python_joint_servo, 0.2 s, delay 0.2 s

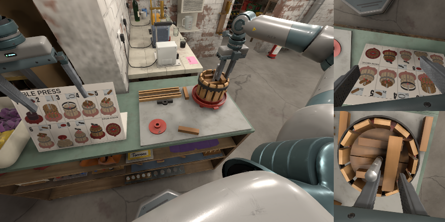R joints 113 77 -111 96 -85 91 35, 527 -577 193, 0 0 -100, -29 -96 0, 38. L joints 112 35 -88 111 -68 97 -103, 520 143 334, 0 0 -100, 0 100 0, 128. Torso joints 668. Base. Camera 124 -36 609, 58 -28 -76, -44 -90 0
right.servo_j([1.976, 1.339, -1.931, 1.671, -1.479, 1.593, 0.611])
right.gripper.move(0.038)
left.servo_j([1.952, 0.619, -1.538, 1.933, -1.189, 1.694, -1.798])
left.gripper.move(0.128)
torso.move(0.668)
base.move(0.000, 0.000, 0.000)

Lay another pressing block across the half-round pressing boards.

right.servo_j([2.002, 1.335, -1.910, 1.656, -1.466, 1.641, 0.602])
left.servo_j([1.952, 0.619, -1.537, 1.934, -1.189, 1.694, -1.798])
